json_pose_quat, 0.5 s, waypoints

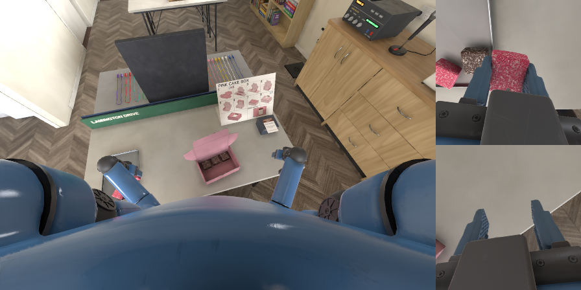R 416 -357 141, 36 -9 -93, -24 -97 0, 61. L 317 465 114, 9 1 -100, 6 -100 -1, 44. Base. Head 0 63. Camera 94 0 919, 45 0 -89, 0 -100 0
{"right": {"position": [0.416, -0.357, 0.141], "rotation": [0.024, 0.975, -0.116, 0.190], "gripper": 0.061}, "left": {"position": [0.317, 0.465, 0.114], "rotation": [0.005, -0.999, -0.030, -0.044], "gripper": 0.044}, "base": [0.000, 0.000, 0.000], "head": [0.000, 1.100]}

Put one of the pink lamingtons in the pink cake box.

{"right": {"position": [0.416, -0.357, 0.140], "rotation": [0.022, 0.975, -0.116, 0.189]}, "left": {"position": [0.327, 0.335, 0.124], "rotation": [0.004, -0.994, -0.109, -0.026], "gripper": 0.043}}
